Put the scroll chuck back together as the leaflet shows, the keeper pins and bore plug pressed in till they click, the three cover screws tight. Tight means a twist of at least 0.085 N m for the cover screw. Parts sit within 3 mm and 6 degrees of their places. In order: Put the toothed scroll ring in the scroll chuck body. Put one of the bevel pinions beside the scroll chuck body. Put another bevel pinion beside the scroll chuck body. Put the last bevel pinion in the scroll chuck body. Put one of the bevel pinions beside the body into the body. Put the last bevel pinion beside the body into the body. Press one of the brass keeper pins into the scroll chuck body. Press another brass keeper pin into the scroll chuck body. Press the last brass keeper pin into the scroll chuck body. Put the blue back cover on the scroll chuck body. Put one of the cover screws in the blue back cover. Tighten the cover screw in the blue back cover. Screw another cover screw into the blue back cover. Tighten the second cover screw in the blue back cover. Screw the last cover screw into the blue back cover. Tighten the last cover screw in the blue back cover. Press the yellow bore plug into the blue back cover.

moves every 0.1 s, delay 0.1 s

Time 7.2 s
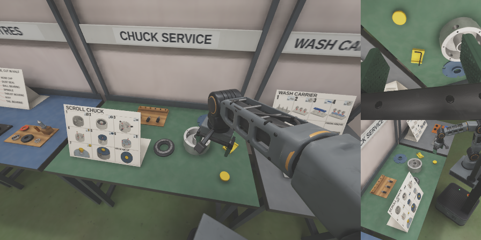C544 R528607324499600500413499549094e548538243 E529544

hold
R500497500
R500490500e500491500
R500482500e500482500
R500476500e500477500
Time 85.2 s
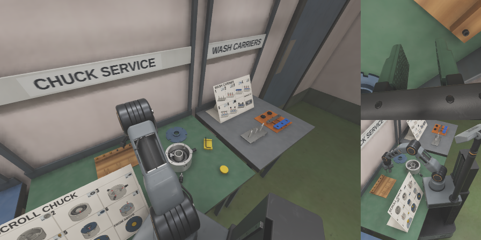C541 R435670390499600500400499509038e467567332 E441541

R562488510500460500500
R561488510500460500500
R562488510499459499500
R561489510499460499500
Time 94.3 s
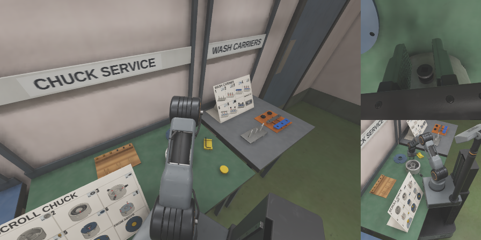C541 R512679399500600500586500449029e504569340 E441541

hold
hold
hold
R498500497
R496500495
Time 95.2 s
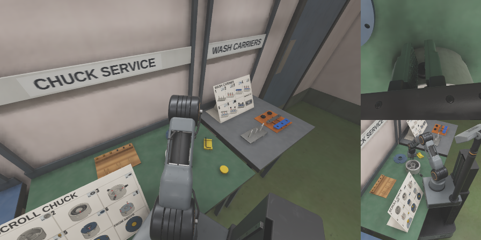C541 R510679396500600500586500449013e503567338 E441541

hold
hold
hold
R503496504
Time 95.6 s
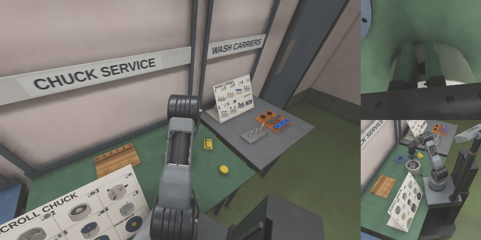C541 R509679394500600500586500449013e502567338 E441541

R506491509
R506478510
R504467507
R501468503
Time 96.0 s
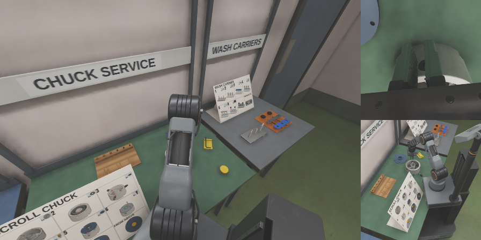C541 R510675397500600500586500449013e503566337 E441541

R500478501
R500490501
R500497500
hold
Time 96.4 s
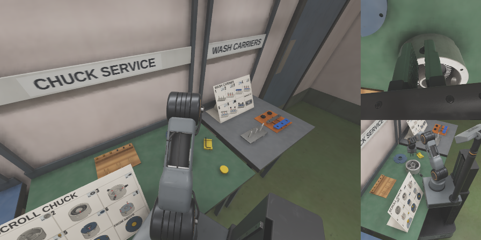C541 R511665398500600500586500449013e502561333 E441541

hold
B499500500
B491500500
B477500500
B461500500
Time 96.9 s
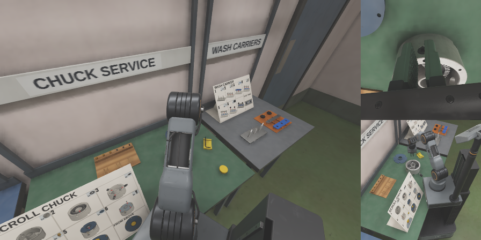C541 R511665398500600500586500449013e503561332 E441541

R502499499 B449500499
B444500499
B446500499
B454500500
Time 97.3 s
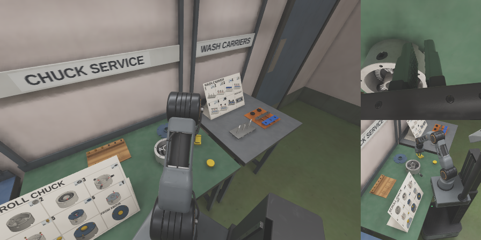C541 R511665398500600500586500449013e500561335 E441541

B466500500
B483500500
hold
hold
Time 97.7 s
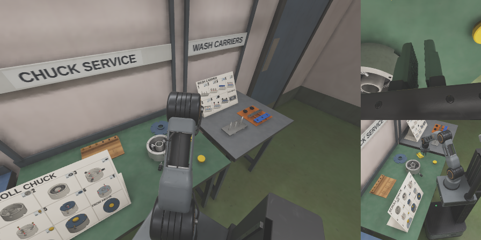C541 R510665398500600500586500449013e502561333 E441541

hold
hold
R497500497500505500525
R493500493500511500500
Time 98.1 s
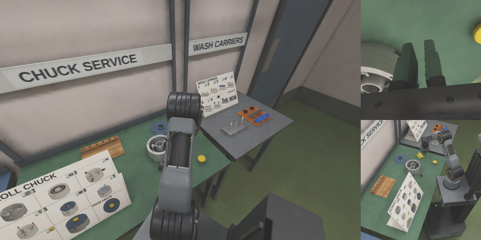C541 R511665398500600500586500449013e502561333 E441541

R488500487500521500500
R484500482500530500500
R481500478500536500500
R479500477500539500500
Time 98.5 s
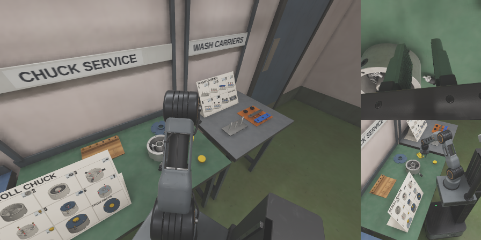C541 R505665392500600500564500423033e500559330 E441541

R479501476500540500500
R479503476500540500500
R479504476500540500500
R478505476500540500500
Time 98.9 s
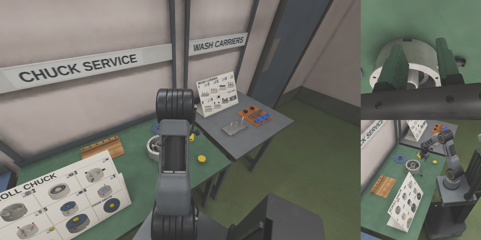C541 R496666382500600500511500401038e496554325 E441541

R478506476500540500500
R479508476500541500500
R479509476500540500500
R478509476500540500500
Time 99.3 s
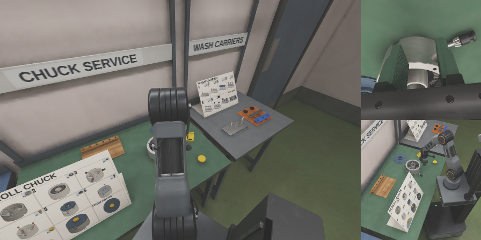C541 R489668373500600501461501408038e492551321 E441541

R478510476500540500500
R479511475500541500500
R479511476500541501500
R479510476500540501500
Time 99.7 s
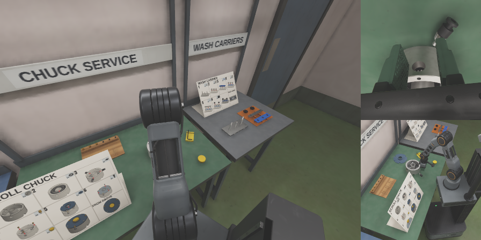C541 R479673361501600500413501451038e488551319 E441541

R480510478500538500500
R482509479500534500500
R486507484500526500500
R491504491500517501500
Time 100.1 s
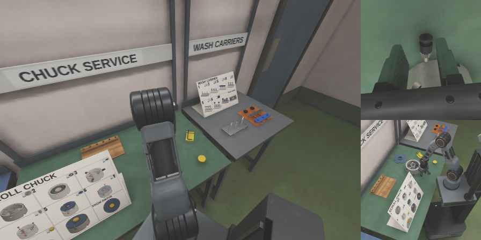C541 R471677352500600500400500501038e483551318 E441541

R496502496
R499501499500502500500
hold
hold
